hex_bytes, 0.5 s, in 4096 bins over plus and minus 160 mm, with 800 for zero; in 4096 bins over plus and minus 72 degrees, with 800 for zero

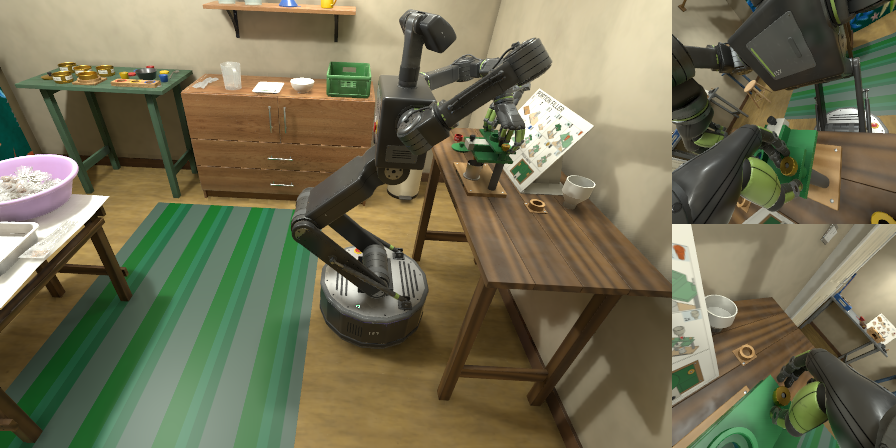R 593 493 1132, 1 100 0, 30 0 -95, 34, tips 14 23 124, 24 72 126, 7 72 126, -10 41 63, -21 40 57. L 605 492 1301, 0 100 -1, 78 0 63, 31, tips 21 -24 124, 23 -76 125, 5 -64 123, -10 -41 59, -22 -40 53. Base. Camera 1476, 2 60 80, 100 -3 0

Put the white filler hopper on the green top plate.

7F97F88017FC8055F6CC67F48817E47FC7AD7F18007B27EA8007F88197FE7FB80E82280B7F97F98032929C37E07F680180E85A80080180C81080180682A7FA80381F7FC802800
